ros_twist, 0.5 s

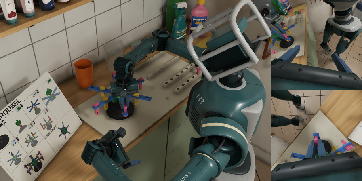R 433 -74 165, -1 -1 -100, 89 45 -1, 11. L 348 174 185, -37 -71 -59, -65 66 -38, 110. Base. Camera 138 927 1091, 19 -75 -63, -97 -24 0

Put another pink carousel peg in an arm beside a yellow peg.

right_twist: {linear: {x: -0.014, y: -0.008, z: -0.050}, angular: {x: 0.00, y: 0.00, z: 0.11}}
right_gripper: {position: 0.000}
left_twist: {linear: {x: 0.000, y: 0.000, z: 0.000}, angular: {x: 0.00, y: 0.00, z: 0.00}}
left_gripper: {position: 0.110}
cmd_vel: {linear: {x: 0.000, y: 0.000}, angular: {z: 0.000}}
